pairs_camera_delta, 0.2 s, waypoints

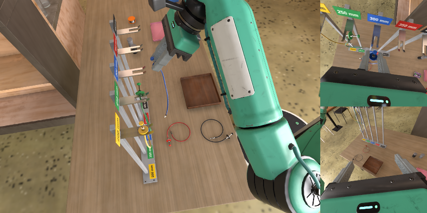R 285 -536 635, -54 82 19, -72 -57 40, 110. L -9 -112 471, -52 48 70, -14 -86 49, 21. Camera 829, -8 -49 -87

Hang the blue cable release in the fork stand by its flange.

R: position x=+0 y=+0 z=+0 rotation rx=+0.0 ry=-0.1 rz=+0.0 | L: position x=-8 y=+0 z=-1 rotation rx=-0.2 ry=-0.1 rz=+0.1 grip=-1
